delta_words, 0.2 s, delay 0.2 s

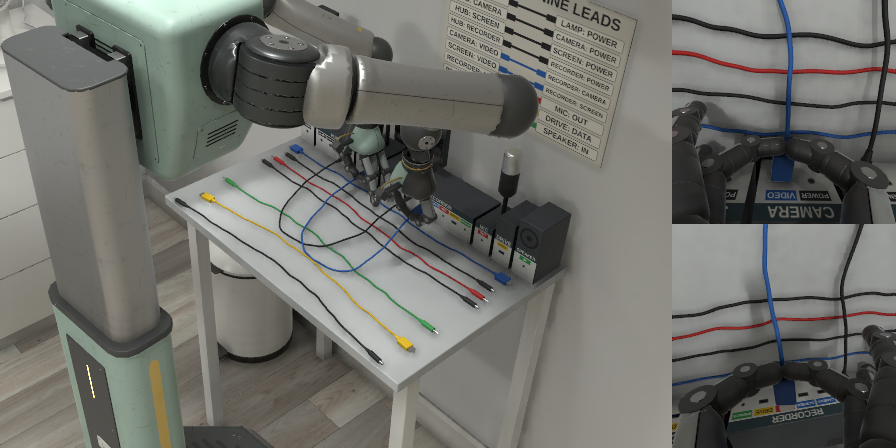R 176 1080 1433, 0 99 16, -66 -12 74, 0, tips 0 -10 129, 23 78 144, 0 6 131, -23 79 145. L 75 1126 1636, -7 100 -2, -66 -4 75, 0, tips 0 10 130, 23 -78 145, 0 -6 132, -23 -78 145. Base. Camera 1156, 1 61 79, 100 -2 0

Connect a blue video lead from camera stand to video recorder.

R left 8 down 2 near 9 tipaway 0t500506496i500500500m500490494r500500500 L left 8 down 2 near 10 tipaway 0 open 1t500487491i500501500m500521485r500500500 B519499500
